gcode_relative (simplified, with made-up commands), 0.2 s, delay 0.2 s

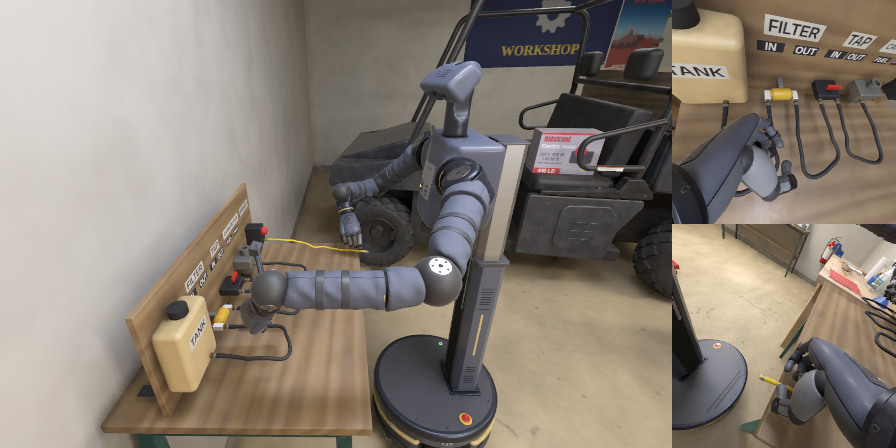R 335 -65 22, -22 -2 -97, -10 99 0, 10, tips 17 29 107, 17 65 108, 7 44 74, -10 40 66, -21 39 60. L 566 403 121, -27 -71 -65, -89 -7 45, 11, tips 18 -28 107, 17 -65 108, 7 -43 74, -10 -40 66, -22 -39 59. Base. Camera 375 1025 655, 4 -90 -44, -100 -3 -2

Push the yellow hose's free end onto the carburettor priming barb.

T1 G91 G1 X0.0 Y0.0 Z0.0 A0.0 B0.0 C0.0 S10.8
T2 G91 G1 X0.5 Y0.7 Z-0.5 A-0.1 B-0.1 C-0.3 S10.8
